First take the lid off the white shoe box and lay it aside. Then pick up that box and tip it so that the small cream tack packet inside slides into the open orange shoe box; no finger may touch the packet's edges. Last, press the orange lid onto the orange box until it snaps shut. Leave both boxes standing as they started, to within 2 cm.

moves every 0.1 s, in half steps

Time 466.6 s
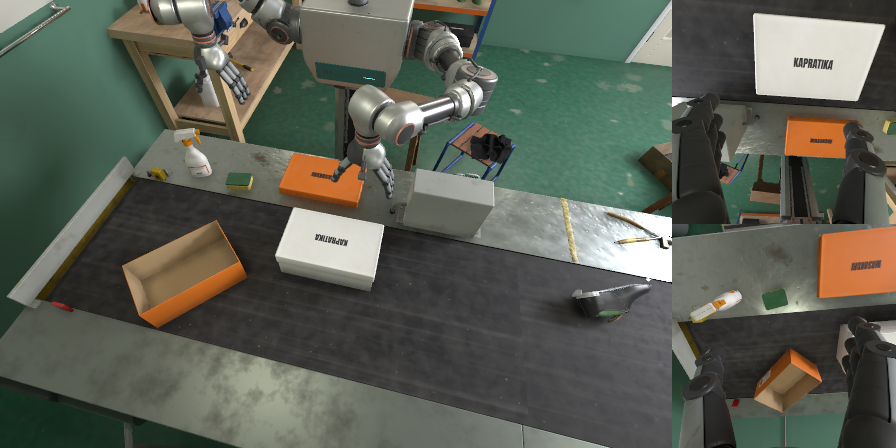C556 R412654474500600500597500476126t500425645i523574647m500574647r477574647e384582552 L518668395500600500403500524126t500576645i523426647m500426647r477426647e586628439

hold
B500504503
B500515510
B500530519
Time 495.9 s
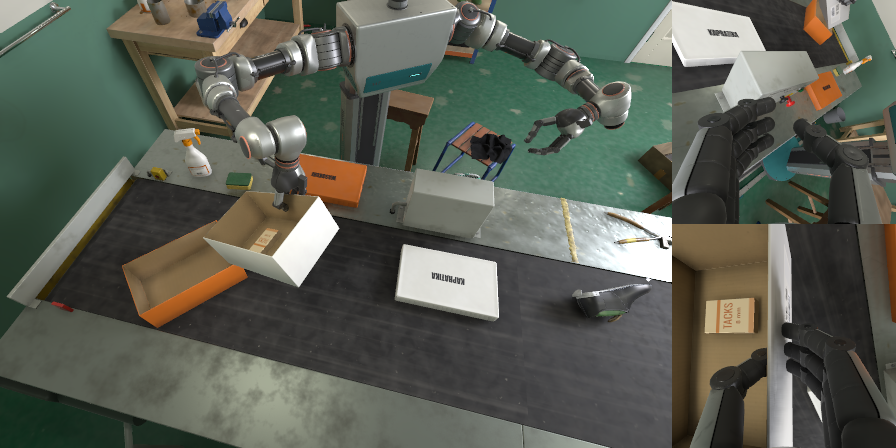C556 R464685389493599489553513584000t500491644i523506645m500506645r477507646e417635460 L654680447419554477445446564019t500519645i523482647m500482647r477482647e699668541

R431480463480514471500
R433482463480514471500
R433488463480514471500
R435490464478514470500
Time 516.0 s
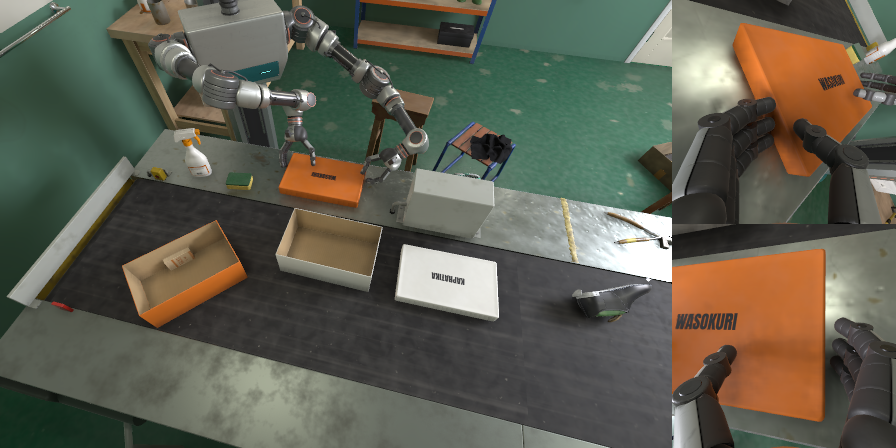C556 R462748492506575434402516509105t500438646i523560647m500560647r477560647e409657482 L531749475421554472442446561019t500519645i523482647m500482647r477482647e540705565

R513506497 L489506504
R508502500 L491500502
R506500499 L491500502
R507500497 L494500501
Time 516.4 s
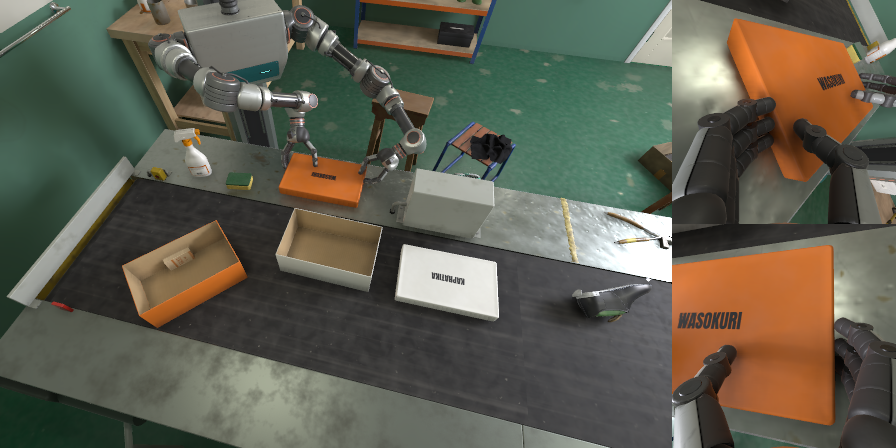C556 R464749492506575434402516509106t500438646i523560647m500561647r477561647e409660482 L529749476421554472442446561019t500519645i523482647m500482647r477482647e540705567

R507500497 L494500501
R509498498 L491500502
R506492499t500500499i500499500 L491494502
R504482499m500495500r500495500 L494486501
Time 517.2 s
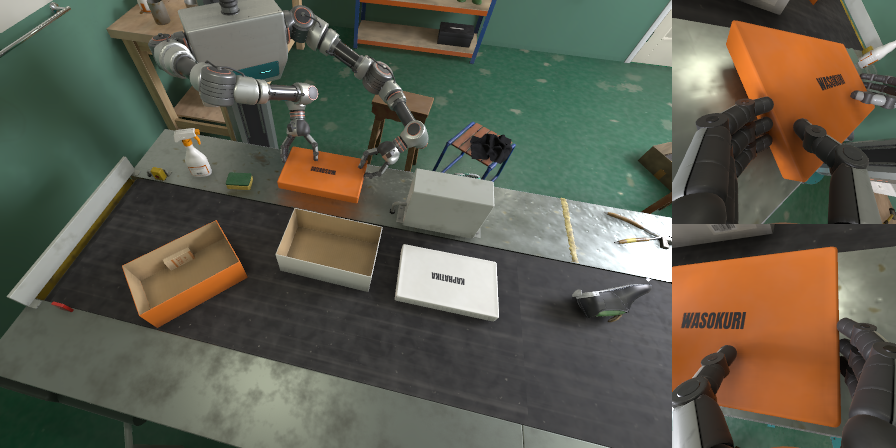C556 R464739491506575434402516509108t500438645i523562646m500564645r477564645e408654481 L528739476421555472441447561021t500519645i523480647m500480647r477481647e543703569

R502442498i500496501m500491502r500491502 L494442501i500504499r500503499
R504450499i500496501m500491502 L494450501i500505499r500504499
R504468499m500490502r500491502 L494470501m500505499
Rr500490502
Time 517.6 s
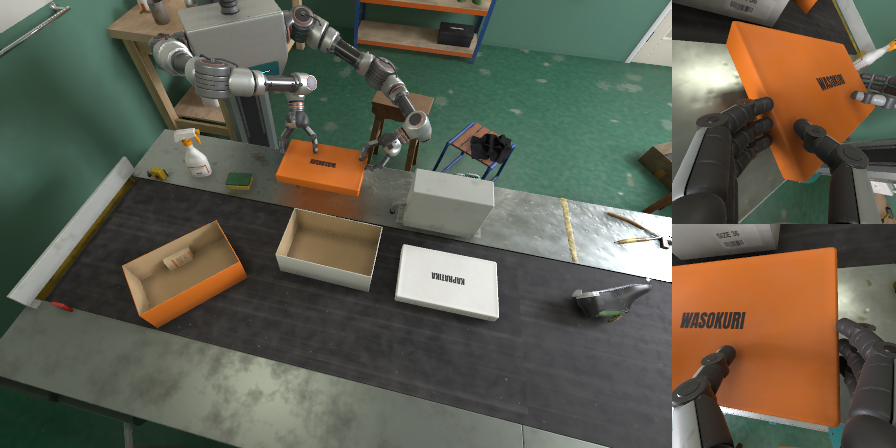C556 R464730491506575434402516509109t500437645i523561646m500563646r477563646e406648480 L528731476421555471441447561021t500519645i523480647m500481647r477481646e545699571

Ri500496501m500489502 Li500506499r500504500
Rr500489502 Lm500505499
R503498497m500489502 L492500498i500506498r500505499
R488492481498496498500m500488502r500489502 L478494489502498502500m500506499r500505499
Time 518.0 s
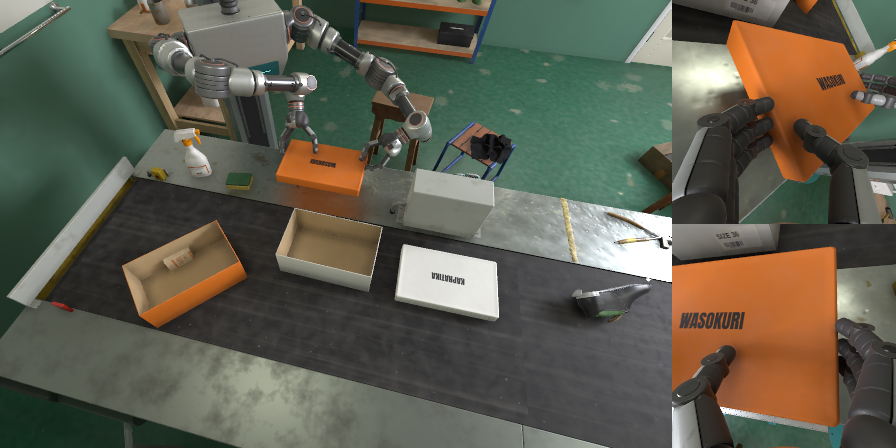C556 R464730491506575434402516509108t500437645i523560646m500563646r477563646e406648480 L528731476421555471441447560020t500519645i523481647m500481647r477481647e545699571

R468486460500492498500i500497501r500488502 L460486479502494502500i500506498
R448478439500488498500m500488502 L440480466500492500500i500506498
R436474427500486498500 L429476458500488500500
R432472419500486498500m500487502r500488502 L422472456500488502500
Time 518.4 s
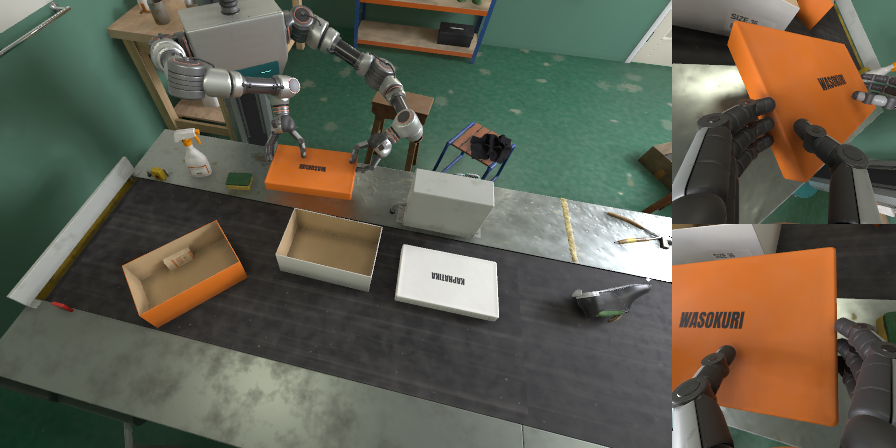C556 R454726480511575435401516501107t500437645i523560647m500562646r477562646e391642471 L519727469424555466436447556020t500519645i523482646m500482647r477482647e545699570

R430470417498486498500 L420472456499488504500
R430468417498486498500 L420472454500486502500e494496480
R430470417500484498500m500487502r500488503e371468473 L418472453500486502500
R430470417500484498500e367472483 L416470453500486502500
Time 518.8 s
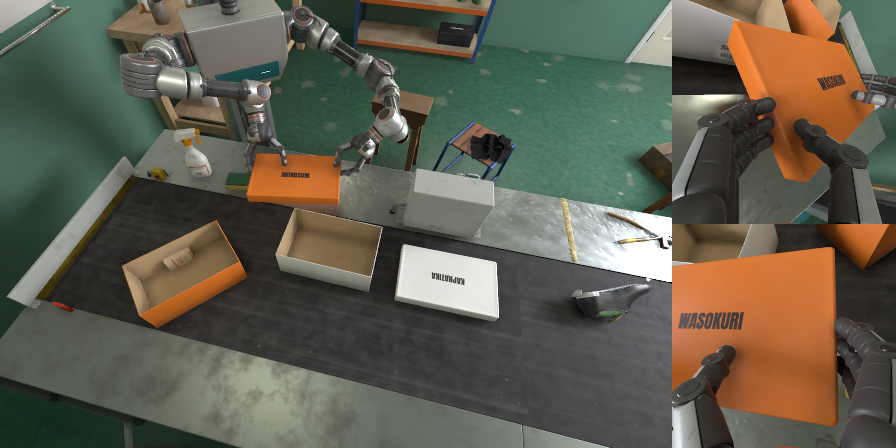C556 R436719460519575437402516489106t500437645i523560647m500561646r477561647e365635463 L502720458429555456430447547020t500519645i523482646m500482647r477482647e544698566

R430468417500484498500r500488502e365480491 L417472451500486502500
R430470417500484498500m500487502e365490499 L415472450500488502500i500505499
R430472417500484498500i500499500e367498508 L414474452500488502500m500505498
R430476417500484498500r500488501e372506515 L412478452500486502500
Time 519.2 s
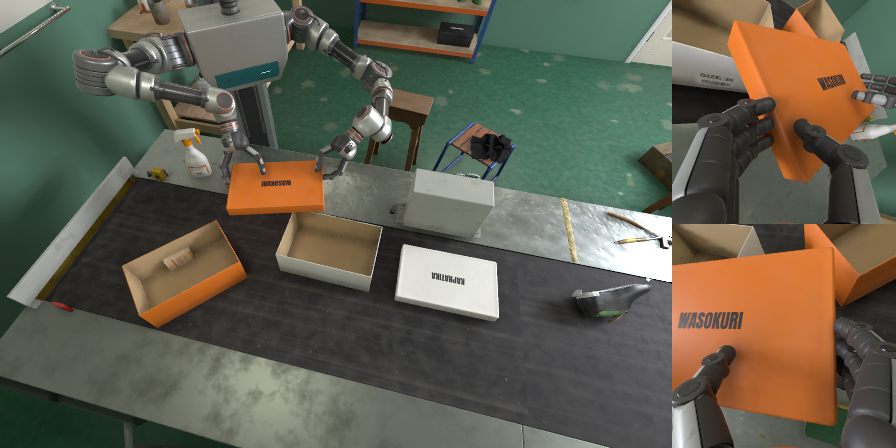C556 R420714442526576440404516479106t500437645i523559647m500561647r477561647e335632463 L486714447434555449425447539020t500519645i523482646m500482647r477482647e540696559

R430478417498484498500e379512520 L411480450500486502500
R431482415498484498500e388518524 L409482449500486502500
R431486415500484498500i500500501e398524527 L409488449500486502500
R433490415500482498500e406538526 L409490449500486502500m500505499
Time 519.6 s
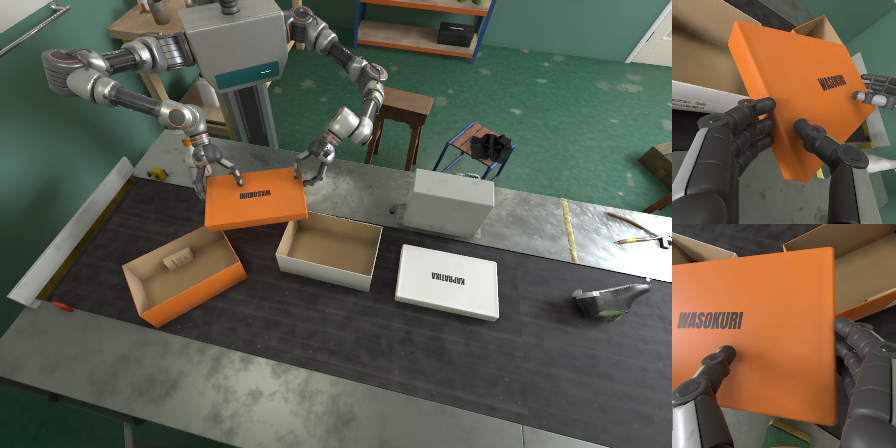C556 R404710424532576443407515468106t500437645i523560647m500561647r477560647e311636468 L469711436441555441421447530019t500519645i523482647m500482646r477482647e535692548

R433492414501482496500i500501500e412554526 L409494447500486502500
R431496413501484496500 L405496446498486502500
R431498413498484498500 L403498446498486502500
R433498415498482498500 L405498446500486502500
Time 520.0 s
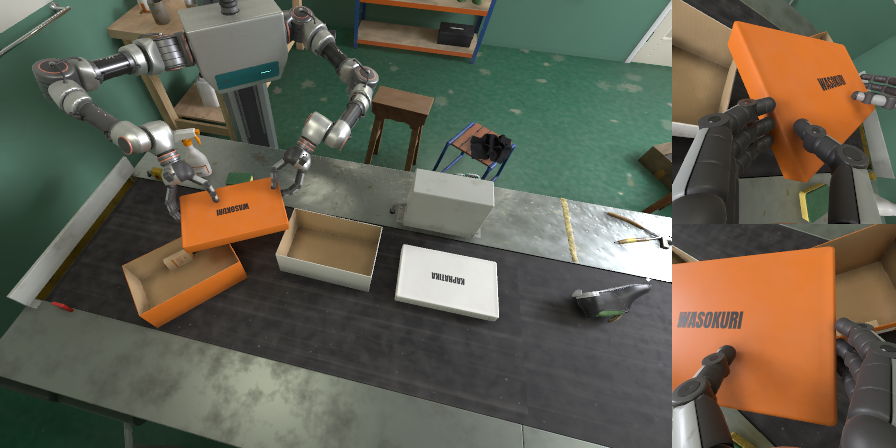C556 R388710405538576447411515457106t500437645i523561647m500561647r477561647e295646473 L452710425447555435418447521019t500519645i523482647m500482647r477482647e525688536

R433498415501482496500 L405498446500486502500
R433498414501484496500 L404498444498484502500
R434498412499484496500 L402500444498484502500
R435498414499482496500 L402498443500486502500
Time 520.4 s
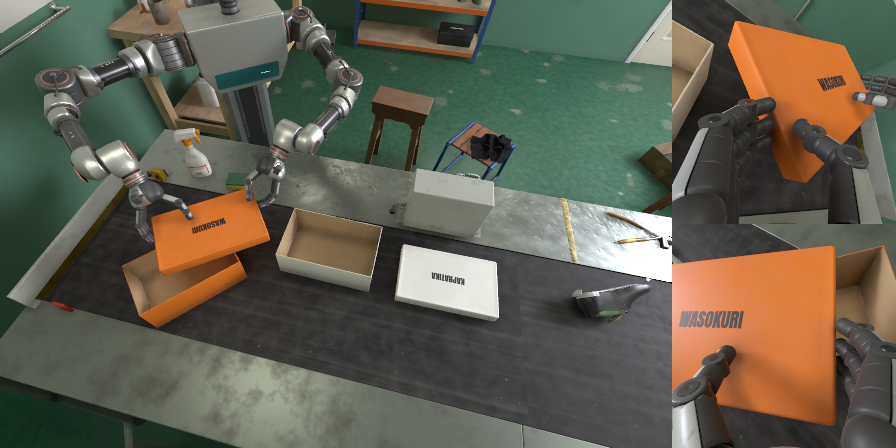C556 R372710386545576453417516447106t500437645i523561647m500561647r477560647e290655474 L433711413455555429416446511019t500519645i523482647m500482647r477482647e510682523

R435498414498482498500m500488501 L402498444500486502500
R437498414498484498500 L402498444498484502500
R440500417498484498500 L404498444498484500500r500504499
R448500427498486498500m500488501e548524470 L413498450498486500500i500504499m500504499
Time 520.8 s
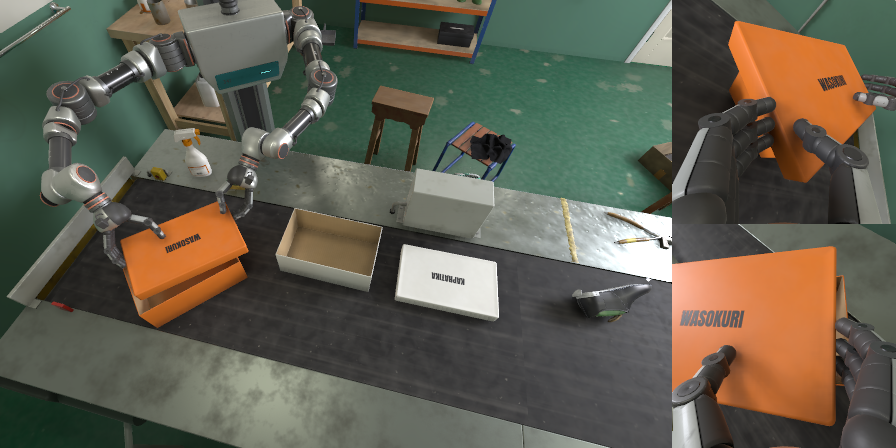C556 R357710367550576458424516437106t500438645i523561647m500561646r477560647e296662470 L415711401464555425415447501019t500519645i523482647m500482647r477482647e487677513

R458500440498488498500e556520469 L425498459498490502500
R480498463r500489501 L450498475498494502500
R501498488500496498500
R510496502500498498500
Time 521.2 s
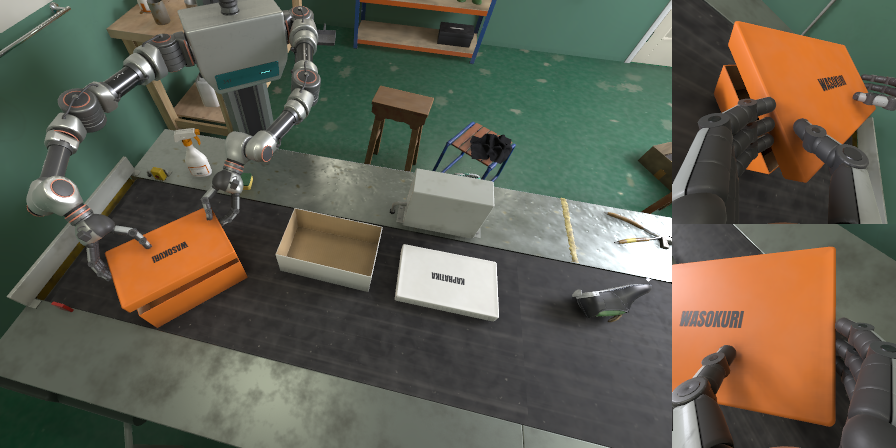C556 R352710360552575460427516434105t500438645i523561647m500560646r477560646e304665465 L408711397467555423415447498019t500519645i523482647m500482647r477482647e473675511

Rr500490502
L490498498
hold
R516500501503498503500 L495506497501500506500
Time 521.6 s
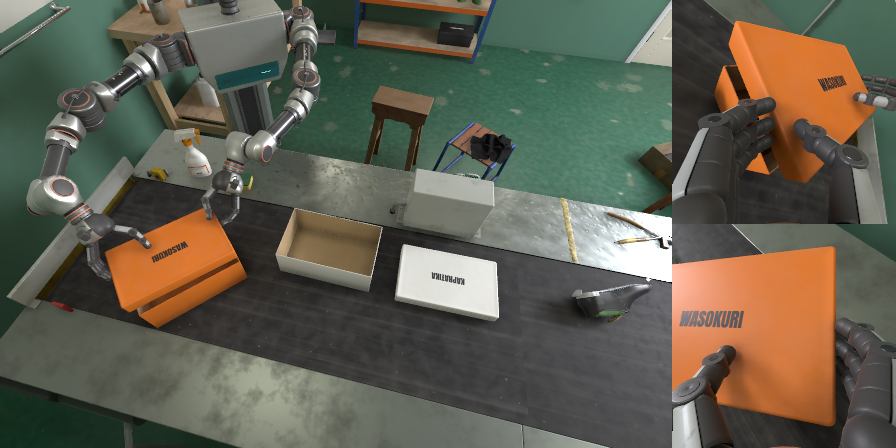C556 R352710360552576460426516434105t500438645i523561647m500560646r477560647e304665465 L408710396467555423416446498019t500519645i523483647m500482647r477482647e473675511

R529498496506496511500 L505518497503498515500
R534504495505496513500m500488502 L511528496504498517500
R527520500504496509500 L505534497501500513500i500503499
R514532503 L494538499
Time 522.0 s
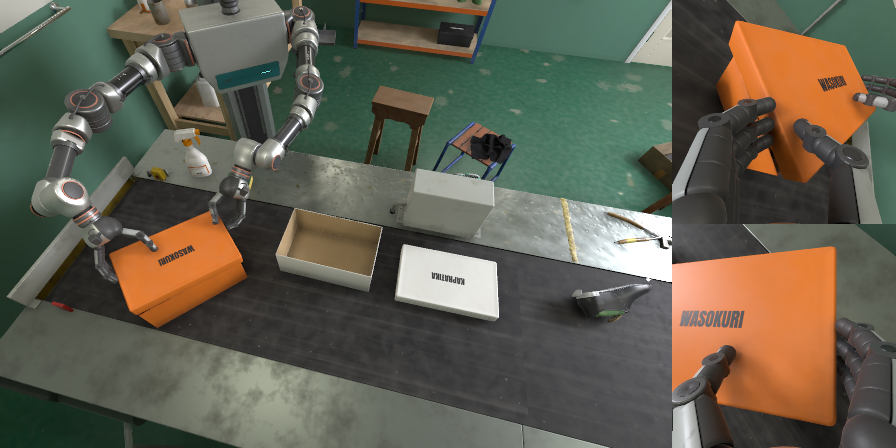C556 R356711359546581462426511433106t500438645i523561647m500561646r477561647e310664462 L411716396464554424420440495019t500519645i523482647m500482647r477482647e474681512

R507536504m500488502 L488536497
R505530503 L486528499
R501514504 L484512500
R496504507 L479502502
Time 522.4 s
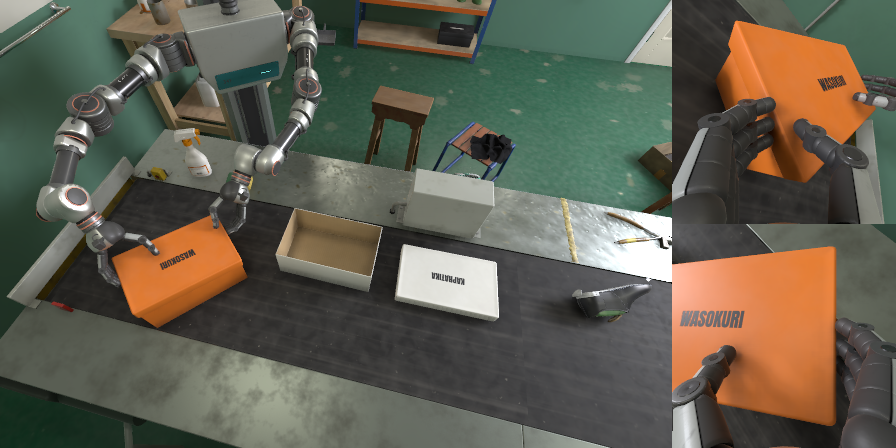C556 R354717359546581463426511433106t500438645i523561647m500561646r477561647e310667462 L409722396464554424421439495019t500519645i523482647m500482647r477482647e473684512

R494500509 L475498503
R494504507501500496500 L477498503498502500500
R499510506499500494500 L482502500497502497500r500505498
R503516505498498491500r500490501 L488506499497500495500
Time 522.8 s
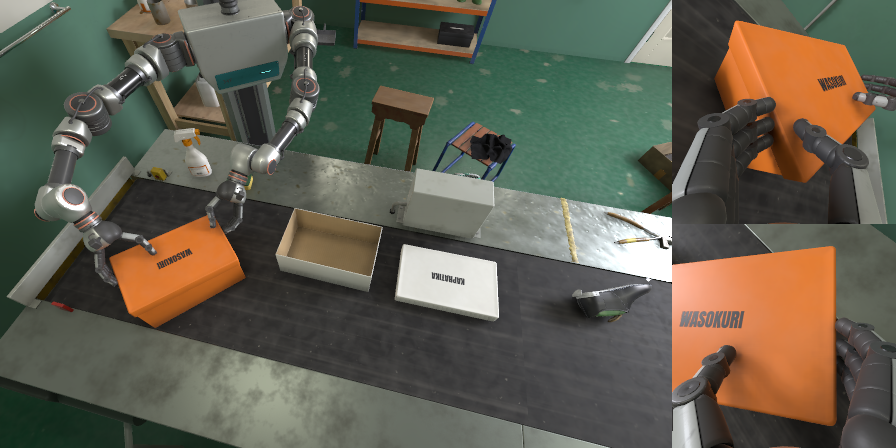C556 R351719360547579461426512434106t500438645i523561647m500561647r477561647e307668464 L407723397465554423419441495019t500519645i523482647m500482647r477482647e471683512

R505518505498498491500m500487502 L490508500497500495500
R505518505500498492500 L487506501495502495500
R505516505498498491500r500490501 L487506501495502495500
R507518508498498491500m500488502 L490506500495502495500
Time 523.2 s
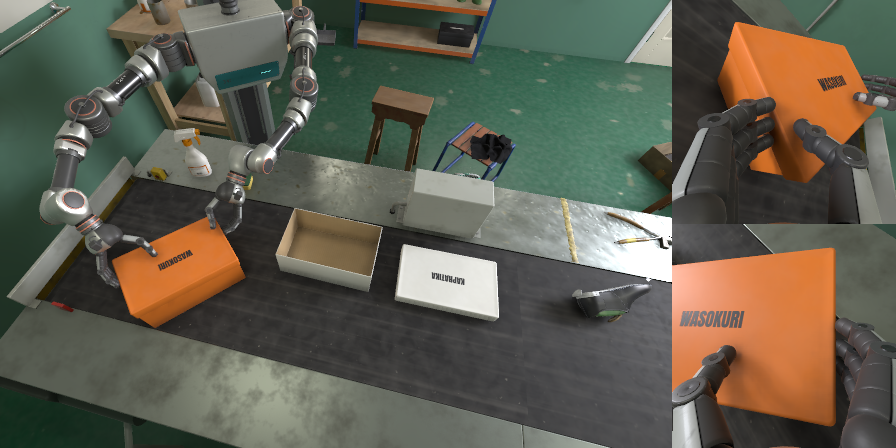C556 R351722360551576460427514433105t500438645i523561647m500561647r477560646e305671465 L406725397468554422417445497019t500519645i523482647m500482646r477482646e470683512

R505518507498500491500 L490506500495502495500
R505516505500500492500 L487504501497502495500r500505499
hold
Li500503499
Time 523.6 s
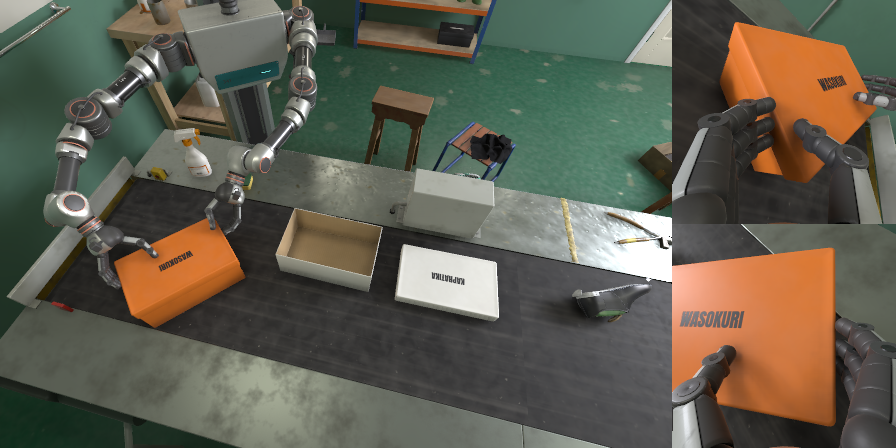C556 R350725360553574459427515433105t500438645i523561647m500560647r477560646e303674466 L406726397469554421415448498019t500519645i523482647m500482646r477482646e470682511

R510500502500498498500
R509500504
Rr500491502 Lr500504500
hold
R512500503 L492500498
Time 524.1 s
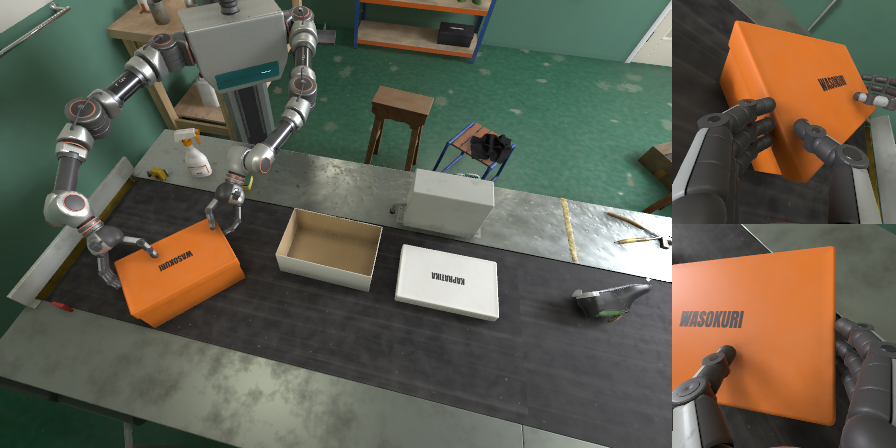C556 R350725360553574459427515433105t500438645i523561647m500560647r477560647e303674466 L406726397469554422415448498020t500519645i523482646m500482647r477482647e470682511

R512504503 L494504499m500504499
R514510503m500488501 L494506499r500505499
R514512503r500491501 L494508499
R514510503 L495510497
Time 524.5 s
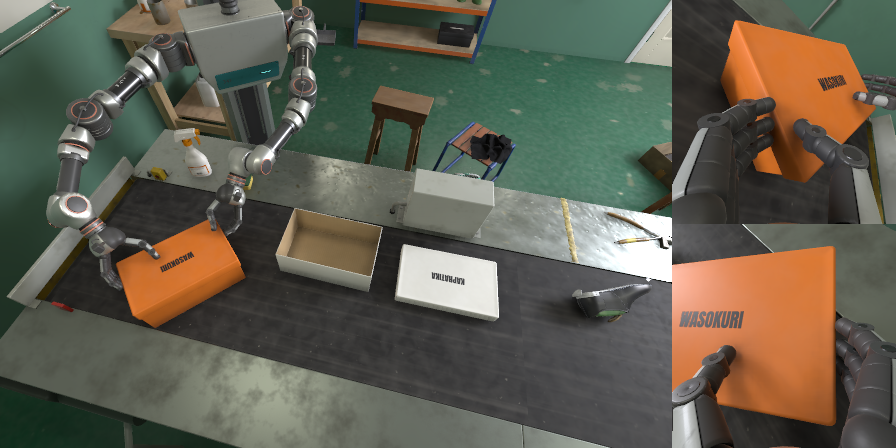C556 R351727360553574459427515433105t500438645i523561647m500561647r477561647e304675466 L406727397469554422415448498020t500519645i523482646m500482647r477482647e469683512

R514510503m500489501 L497510497i500503499
R514512503 L496510499
R514512503 L496510499
R512512503 L494510499r500505498
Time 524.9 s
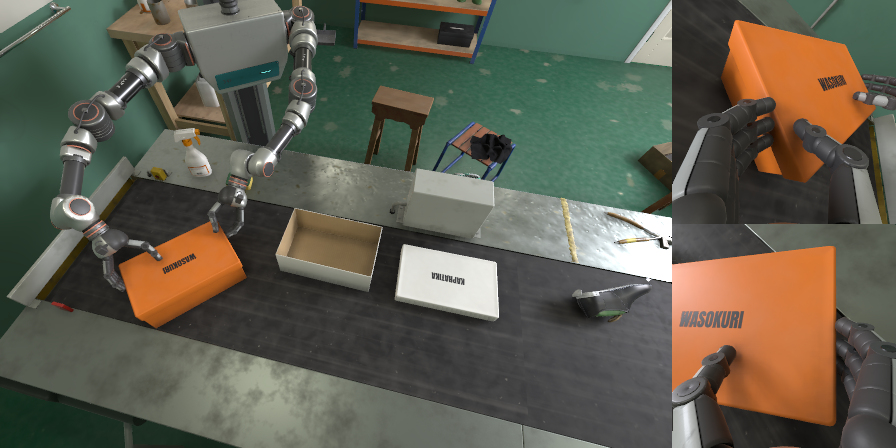C556 R351729360553574459427515433106t500438645i523561647m500561646r477561647e305676465 L407730397469554422415448498020t500519645i523482646m500482647r477482647e469685512

R509510504 L492510498
R509512504 L492512498i500502500
R510514502 L490512498500500502500i500501500
R510514502m500488502 L490512498m500502500r500503500
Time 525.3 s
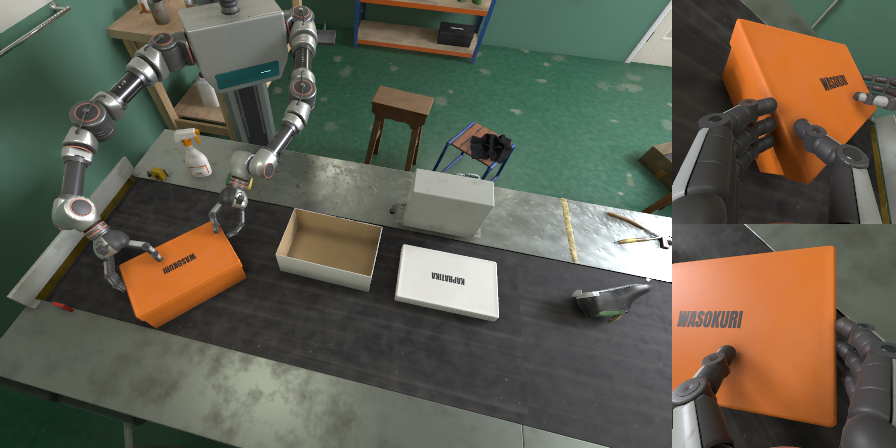C556 R351730360553574458427514433106t500437645i523561647m500561646r477561646e305677465 L407731397469553421415448498018t500520645i523484646m500484646r477484646e469686512

Ri500499500 Lr500502500
Li500499500m500501500
hold
L493508496
R504506499 L498502500m500500501r500501500
R497498495 L503494505i500499501r500501501
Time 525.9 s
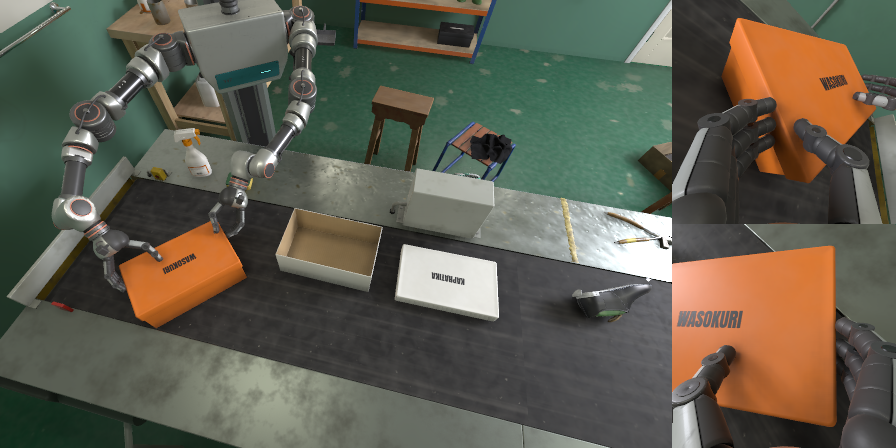C556 R351730360553574458427515433105t500437645i523561647m500560647r477559647e305677465 L407731398469553421415447498018t500520645i523483646m500483646r477484646e469686512

R491484494t500501500 L510480512
R488466497t500500501i500501500m500494501r500497501 L513464517m500499500r500500501
R484442507t500499500m500499501r500505500 L509444525t500501500i500499500r500499500
R479426514t500501500i500500499m500502500r500507499 L504426529m500498500r500498500
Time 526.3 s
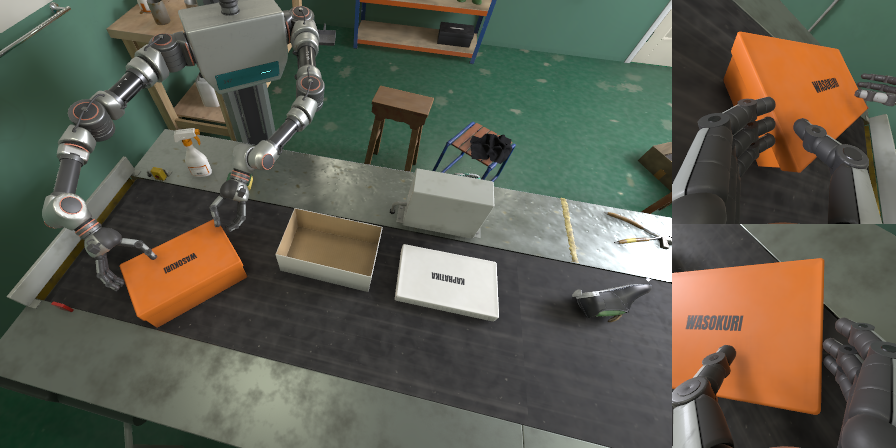C556 R349723359554574460428516433096t500437645i523561647m500551648r477554648e304674465 L409723401469553421415447498019t500520645i523482647m500483647r477484647e477680512

R471424522t500497500i500503500m500511499r500510499 L498424538t500504500i500496500m500495500r500494500
R468430532t500501500i500499500m500509498r500504499 L493430550t500501500i500499500m500498500r500498500
R469440536t500495500i500505500m500513498r500508499e446460533 L490440553t500506500i500494500m500494500r500493500
R469448538t500499500i500499500m500504499r500501499 L490448553t500501500i500499500m500499500r500499500
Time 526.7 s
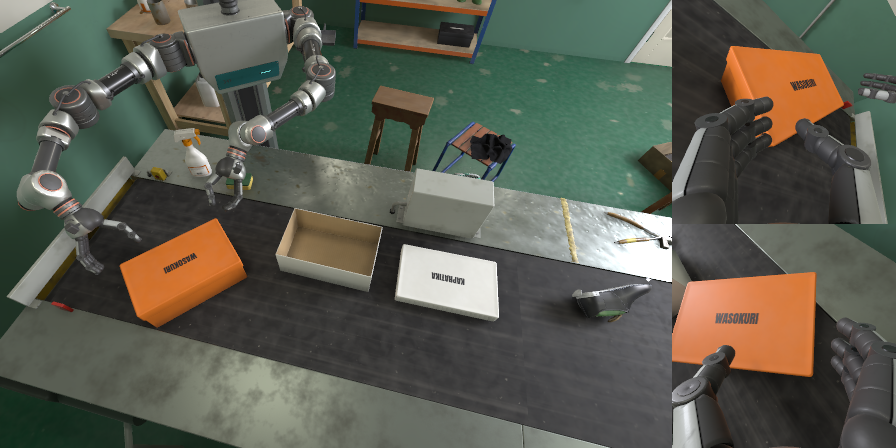C556 R342708366554574459428516433107t500436645i523562646m500561647r477562647e294665471 L408708411469553421415447498025t500522645i523479647m500479647r477480647e487670513

R469452538t500495500i500505500m500507500r500506500 L491454551t500506500i500494500m500494500r500493500
R469456538t500497500i500499500m500501500r500499500 L489454549t500501500i500499500m500499500r500499500
R469456536t500495500i500506500m500505500r500505500 L487456548t500506500i500494500m500494500r500494500
R472458535t500494501i500509500m500507500r500507500 L490458547t500511500i500490500m500490500r500490500
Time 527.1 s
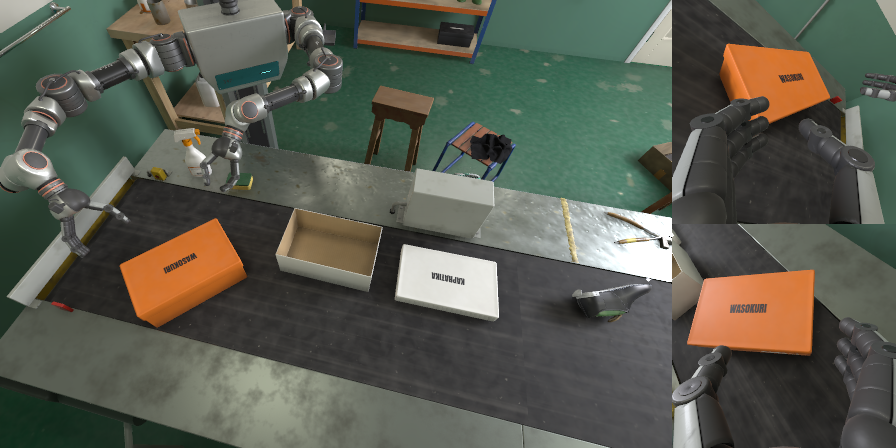C556 R335698374554574459428516433117t500431645i523565646m500566647r477565647e284661478 L405698422469553421415447498033t500526645i523475647m500475647r477475647e493663514

R483472523r500507500 L493472531t500511500i500489500m500489500r500489500
Rt500495500m500505500r500506500 L497490512
R500500498
hold
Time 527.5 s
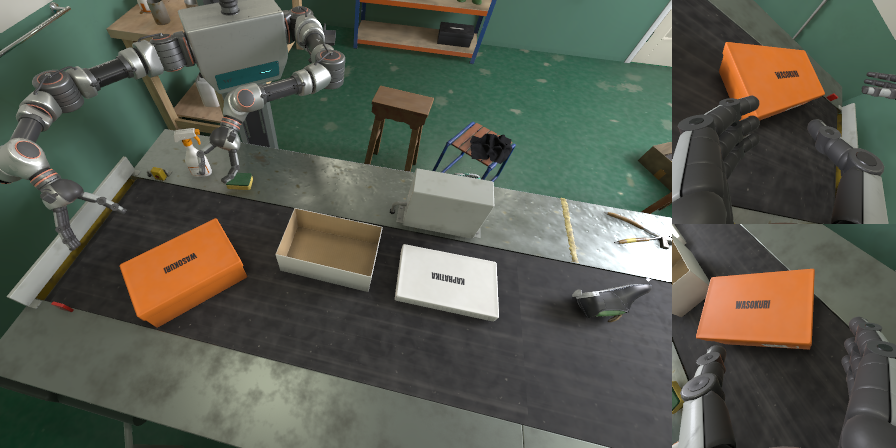C556 R333694377554574459428516433126t500425645i523574646m500574647r477574646e282660481 L405694426469553421415447498053t500536645i523465647m500465647r477465647e494661515

hold
hold
hold
hold
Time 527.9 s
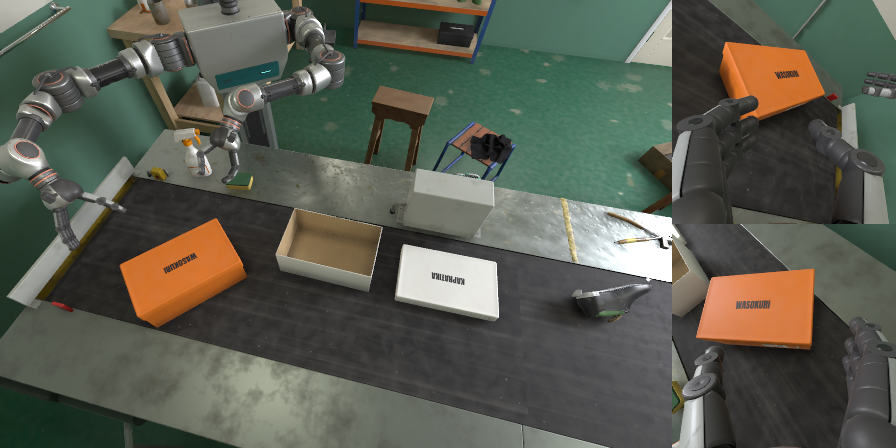C556 R333694377554574460428516433126t500424645i523574646m500574647r477575647e282660481 L405694426469553421415447498054t500536645i523465647m500465647r477465647e494661515

hold
hold
hold
hold
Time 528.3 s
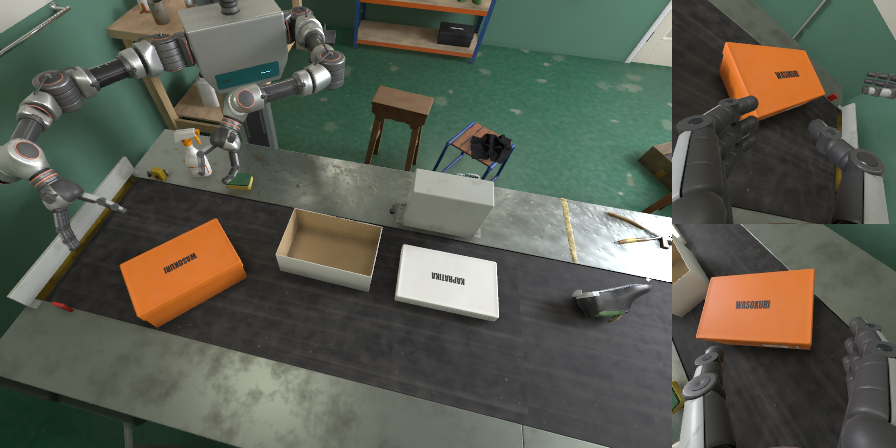C556 R333694377554574460428516433126t500424645i523574646m500574647r477574647e282660481 L405694426469553421415447498054t500536645i523465647m500465647r477465647e494661515

hold
hold
hold
hold
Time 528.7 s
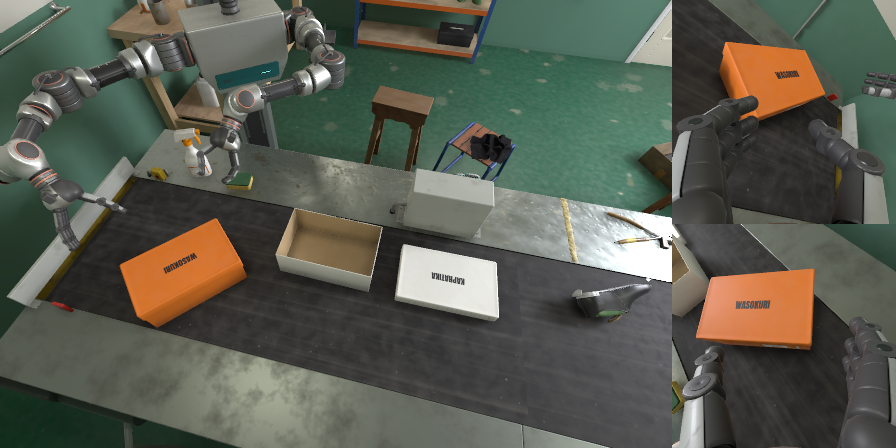C556 R333694377554574460428516433126t500424645i523574646m500574647r477574647e282660481 L405694426469553421415447498054t500536645i523465647m500465647r477465647e494661515

done
